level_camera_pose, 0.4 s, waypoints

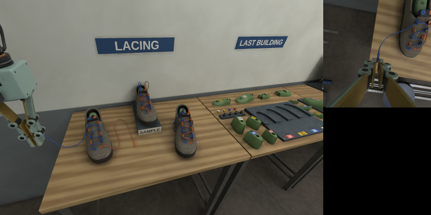R -398 367 337, 1 100 -1, 95 -1 30, 5. Camera 585, 2 56 83, 100 -3 0
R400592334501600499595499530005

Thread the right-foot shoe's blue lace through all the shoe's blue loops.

R404624334500600500579500561000
